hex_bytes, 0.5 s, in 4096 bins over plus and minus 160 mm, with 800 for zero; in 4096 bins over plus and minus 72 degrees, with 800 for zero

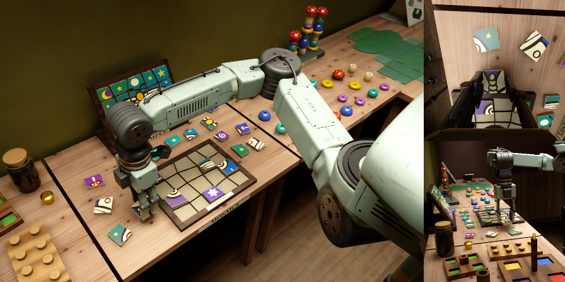R -141 682 503, 0 100 1, -66 -1 75, 43. Base. Camera 1418, 2 69 73, 100 -3 0

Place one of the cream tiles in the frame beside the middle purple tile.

36272876E802806275B18800800800
